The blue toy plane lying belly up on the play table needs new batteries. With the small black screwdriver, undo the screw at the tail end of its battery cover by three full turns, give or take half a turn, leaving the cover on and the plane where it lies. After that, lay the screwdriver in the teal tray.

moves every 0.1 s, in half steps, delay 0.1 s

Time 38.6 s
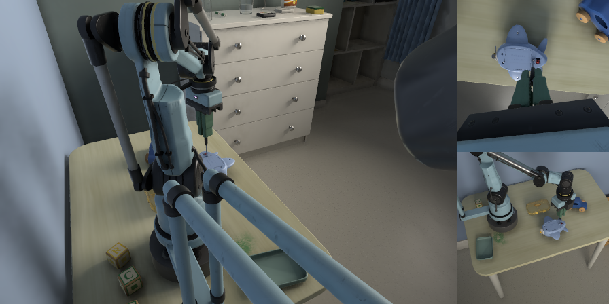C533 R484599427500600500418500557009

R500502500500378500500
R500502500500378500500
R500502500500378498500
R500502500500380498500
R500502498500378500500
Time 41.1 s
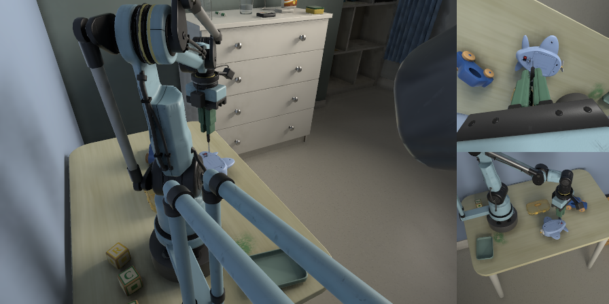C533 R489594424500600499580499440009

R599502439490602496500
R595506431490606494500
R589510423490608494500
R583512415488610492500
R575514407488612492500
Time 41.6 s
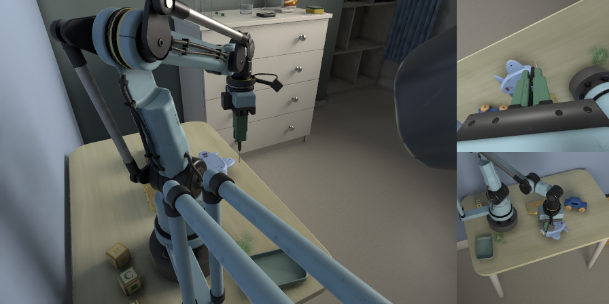C533 R512595408499600492505492400009

R565514403486612494500
R553516397486614494500
R543516394486614494500
R531516392484614492500
R521516392482614494500
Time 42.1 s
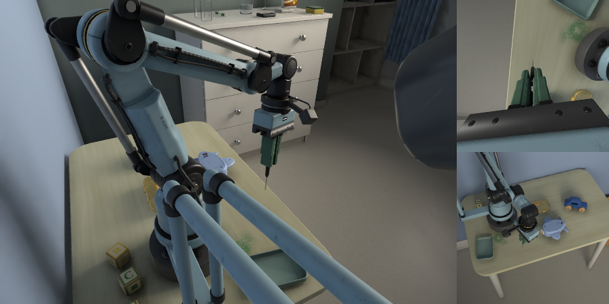C533 R526599383491599486420485441009

R509516394480614494500
R501514396480614494500
R489514400480612496500
R481516402480612498500
R471516408478612498500
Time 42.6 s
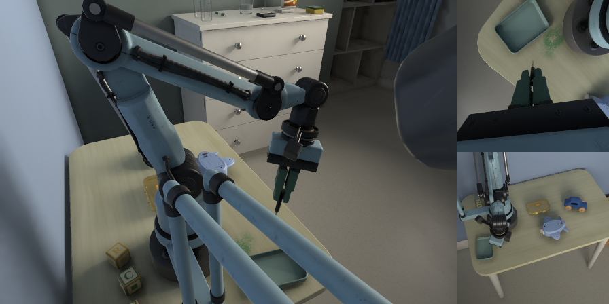C533 R526602358480597485407486535009

R465514414476608498500
R463512430478594500500
R465512444482578502500
R474510462488556502500
R484508476492534500500
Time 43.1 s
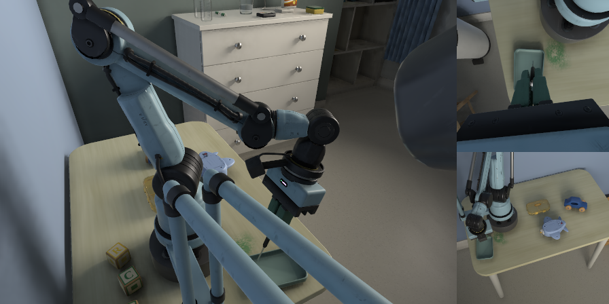C533 R518606340469595490462497593009

R492506488496518500500
hold
hold
hold
R500508502500500500505
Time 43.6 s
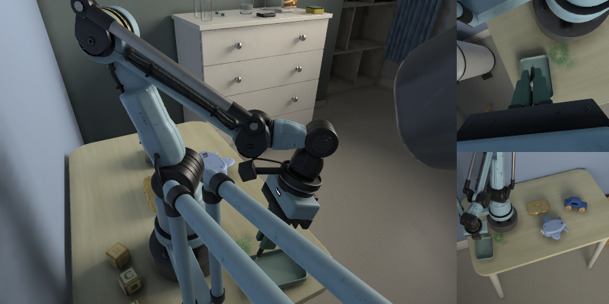C533 R517607338468594491474500596009

R500516502
R500524502
R500526502
R500520500
R502514500
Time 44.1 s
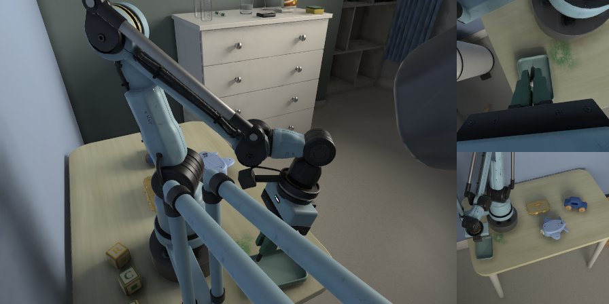C533 R517612339468594491474500596009

R508510502500500496500
R516508506502500492500
R524512508504500488500
R530518508504500486500
R532524508504500484500
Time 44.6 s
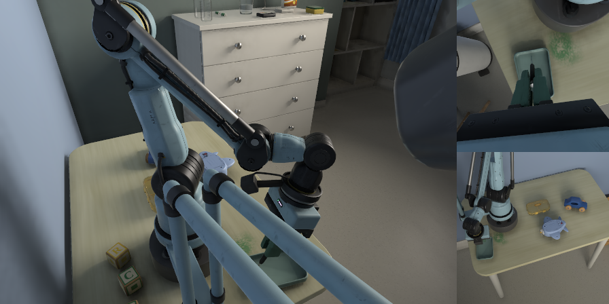C533 R521615340474596493474500596009

R532528508504500482500
R528532508506500480500
R526534508506500480500
R522534506506500482500
R518534504504500484500
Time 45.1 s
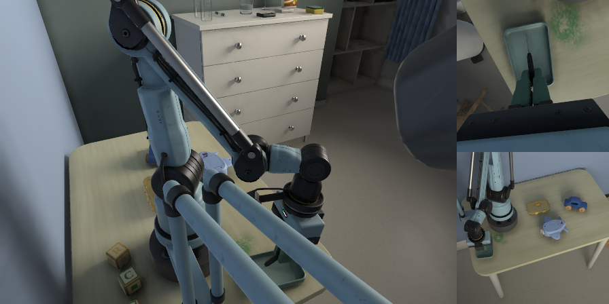C533 R528622342490599497474500596009

R512532504504500486500
R508528502504500486500
R506522502504500490500
R504514500502500492500
R502508500
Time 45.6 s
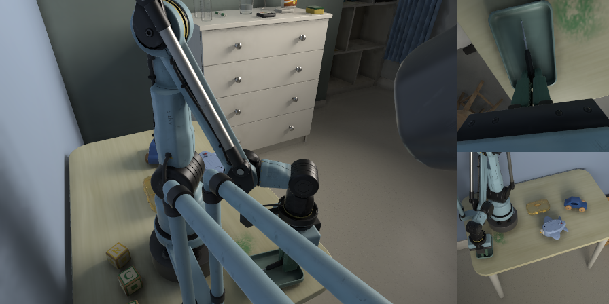C533 R530629342499600500474500596009

hold
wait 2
R500500502500500500515
R500500502500500500511
R500500500
hold
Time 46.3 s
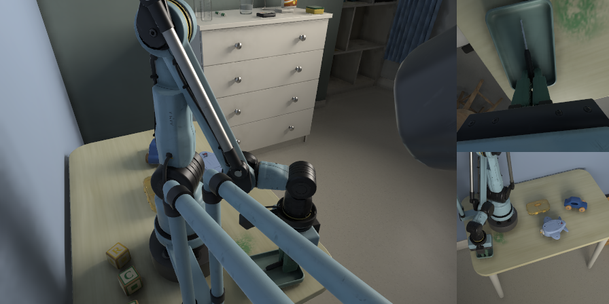C533 R530629342500600500474500596009

hold
hold
R500488500
R500468500
R500446500500500500508
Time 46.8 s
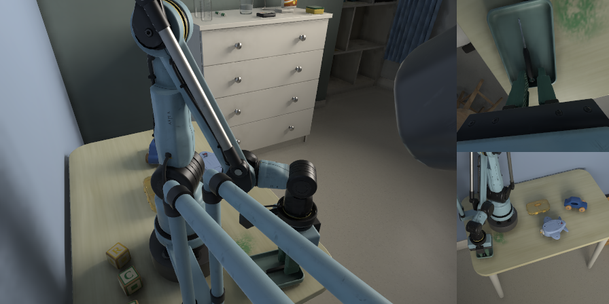C533 R530626342500600500474500596020

R500428500
R500416500500500500523
R500408500
R498416500500500500511
R498432500
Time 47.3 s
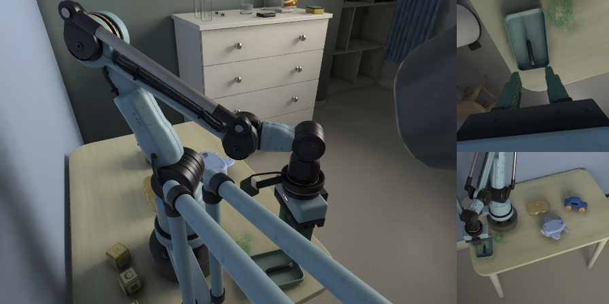C533 R530606342500600500474500596050

R500456500
R500478500
hold
hold
hold
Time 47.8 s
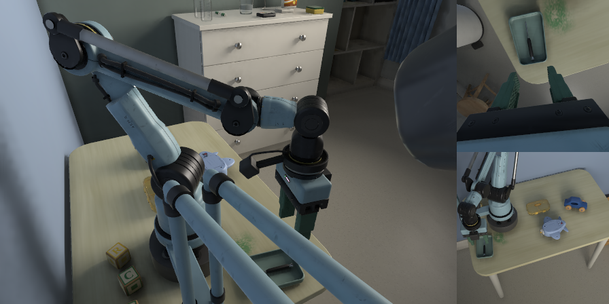C533 R530600342500600500474500596050

hold
hold
hold
hold
hold
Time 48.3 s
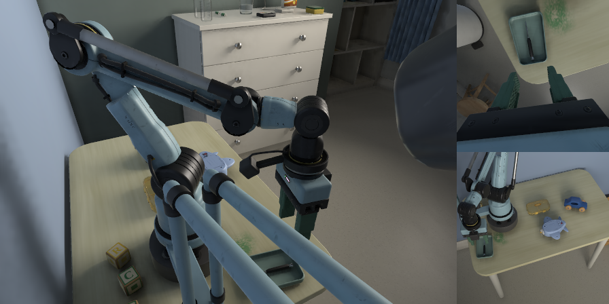C533 R530600342500600500474500596050

hold
hold
hold
hold
hold
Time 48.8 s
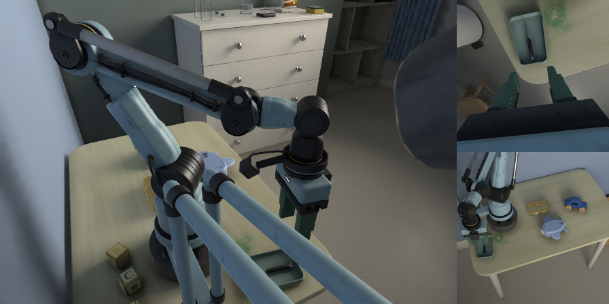C533 R530600342500600500474500596050

done
